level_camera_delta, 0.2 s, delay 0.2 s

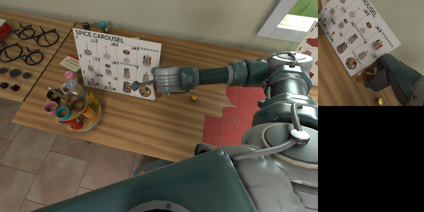R -6 563 352, 3 100 2, -22 -1 98, 23, tips 15 21 124, 14 71 125, 7 45 63, -10 42 56, -22 41 51. Base. Head -17 66. Camera 733, 0 91 41, 100 0 0

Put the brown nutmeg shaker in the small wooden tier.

R415465470499464501485t501519496i503482495m500500500r500500500l500501499 B500500500 E501500
